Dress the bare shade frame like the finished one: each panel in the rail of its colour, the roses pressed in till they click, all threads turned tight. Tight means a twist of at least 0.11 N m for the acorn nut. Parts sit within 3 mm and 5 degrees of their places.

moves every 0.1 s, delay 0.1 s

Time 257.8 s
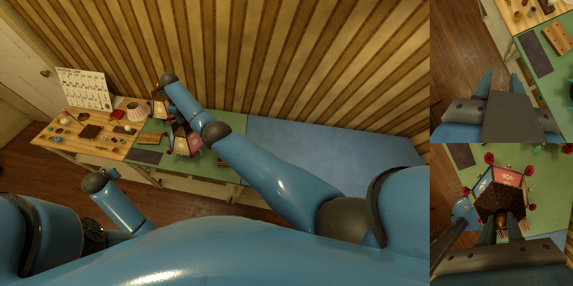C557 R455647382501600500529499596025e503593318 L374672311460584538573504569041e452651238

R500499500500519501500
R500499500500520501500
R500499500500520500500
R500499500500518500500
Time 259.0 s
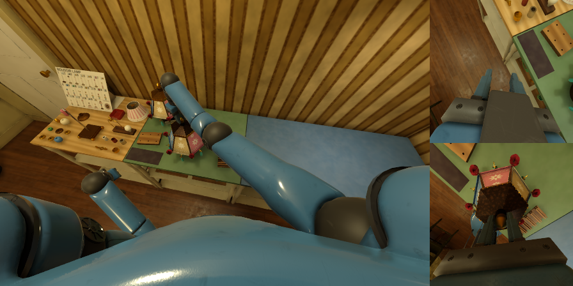C557 R455647382500600501567500574032e503594317 L374672311460584538573504569041e452651238

R500499500
hold
hold
hold
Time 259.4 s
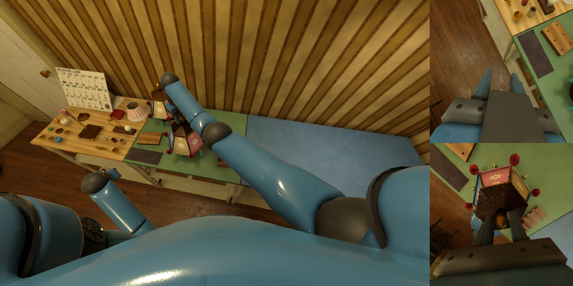C557 R455647382500600501567499574035e503593318 L374672311460584538573504569041e452651238

hold
hold
R500490500
R500479500
R502473502
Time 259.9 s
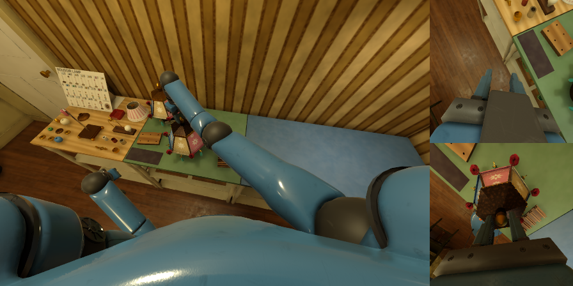C557 R455644382500600501567500574034e503593318 L374672311460584538573504569041e452651238

R507475505501501500500
R522482512505502502500
R537492518509502503500
R547501518510503503500
